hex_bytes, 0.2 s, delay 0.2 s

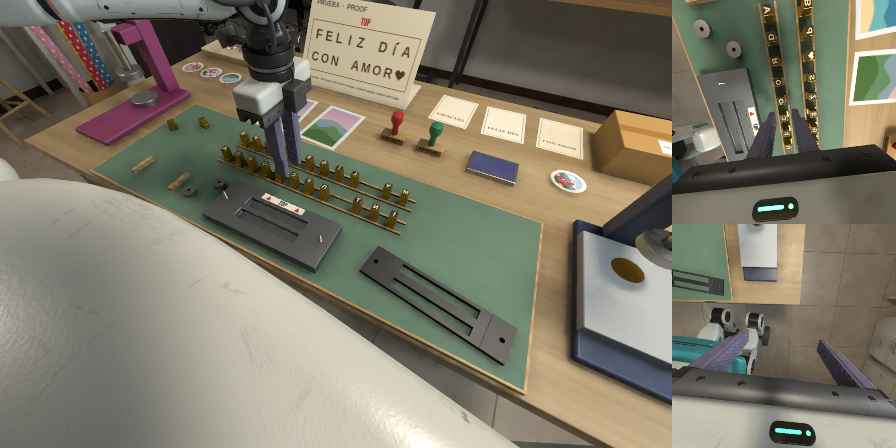R 390 135 -104, 0 100 0, 82 0 -58, 128. L -91 348 407, 0 100 0, 47 0 88, 30. Base. Head 35 53. Camera 1174, 0 80 60, 100 0 0

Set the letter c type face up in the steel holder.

8008008008008008000007EF7FB8C3800800800C44800800800800800
